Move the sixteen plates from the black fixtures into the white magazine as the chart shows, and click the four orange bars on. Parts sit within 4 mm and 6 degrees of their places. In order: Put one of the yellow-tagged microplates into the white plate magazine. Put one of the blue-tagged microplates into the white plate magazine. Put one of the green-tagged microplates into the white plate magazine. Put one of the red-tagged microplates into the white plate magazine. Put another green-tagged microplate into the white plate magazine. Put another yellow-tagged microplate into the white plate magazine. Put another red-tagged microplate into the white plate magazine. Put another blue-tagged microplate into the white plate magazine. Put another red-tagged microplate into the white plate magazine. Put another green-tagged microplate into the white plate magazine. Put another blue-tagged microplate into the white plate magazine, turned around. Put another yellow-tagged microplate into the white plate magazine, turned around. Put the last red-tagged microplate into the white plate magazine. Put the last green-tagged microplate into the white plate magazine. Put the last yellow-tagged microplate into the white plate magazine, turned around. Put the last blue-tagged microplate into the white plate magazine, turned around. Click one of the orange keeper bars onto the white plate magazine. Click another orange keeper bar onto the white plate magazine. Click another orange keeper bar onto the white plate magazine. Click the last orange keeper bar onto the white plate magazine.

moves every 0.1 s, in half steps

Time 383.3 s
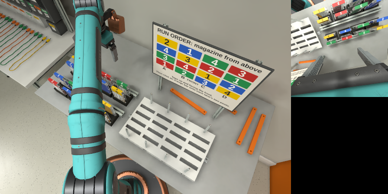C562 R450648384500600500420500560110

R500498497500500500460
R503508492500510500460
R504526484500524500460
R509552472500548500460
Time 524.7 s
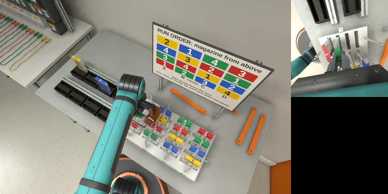C562 R483689329500600500554500584014

R497524500
R497538500
R497546500
R497540500
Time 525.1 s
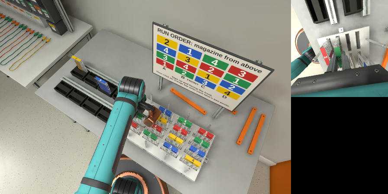C562 R482694329500600500554500584014

R499532499
R499518499
hold
hold
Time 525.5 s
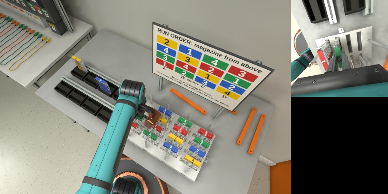C562 R482698329500600500554500584014

hold
R499500499500500500516
hold
hold
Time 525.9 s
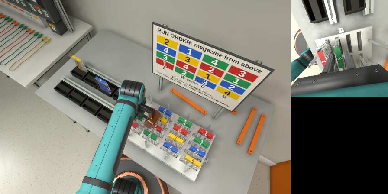C562 R482698329500600500554500584030

hold
R499488499
R499468499
R489450508
R470436527
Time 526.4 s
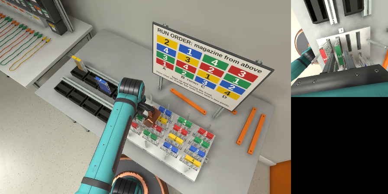C562 R482694330500600500554500584030

R447438552
R425448574
R407464591
R397476598
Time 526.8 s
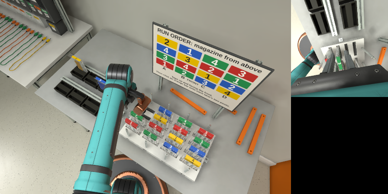C562 R472686339501600500554500584030

R393486602
R392492604
R392494604
R392496604
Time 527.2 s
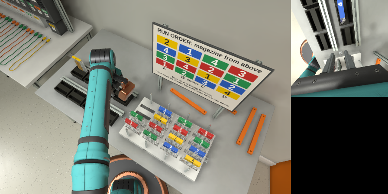C562 R454684358501600499554500584030

R393494602
R395496604
R395496604
R393496605
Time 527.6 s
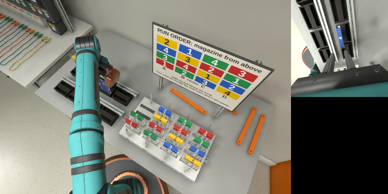C562 R438684374501600499554500584030

R392498604
R393498602
R393500602
R395502604
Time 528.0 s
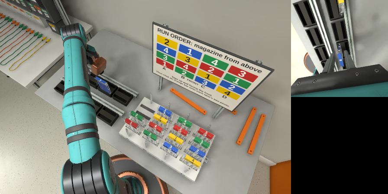C562 R423684389501600499554500584030

R395506604
R396510603
R396518600
R399526597
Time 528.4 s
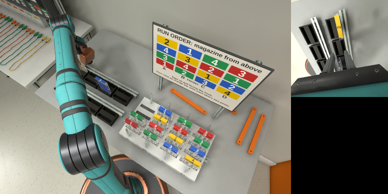C562 R405686408501600499554500584030

R409540587
R429556570
R450564546
R473560524
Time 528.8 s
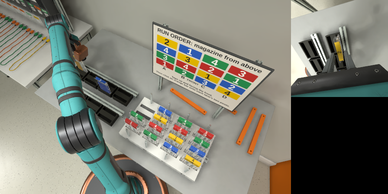C562 R393695419501600499554500584030

R489544508
hold
R500508497501500501500
hold
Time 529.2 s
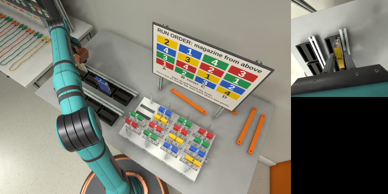C562 R392699420500600500554500584030

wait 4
R503496497
hold
hold
R501496496500500500471
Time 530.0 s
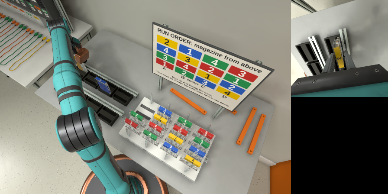C562 R393699420500600500554500584030

hold
hold
R500496497
R500482497
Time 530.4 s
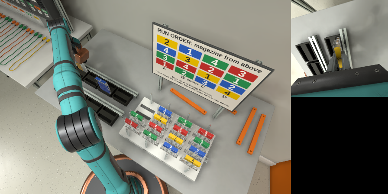C562 R393699420500600500554500584014

R500460497
R504426496500498500500
R513390490500494500500
R528372478500484500500
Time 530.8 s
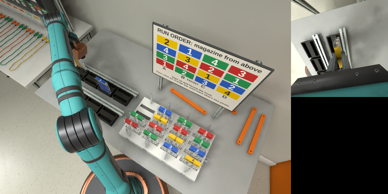C562 R394688419500600500553500585014

R551368461500470500500
R574384447500452500500
R592404434500436500500
R605426424501422499500
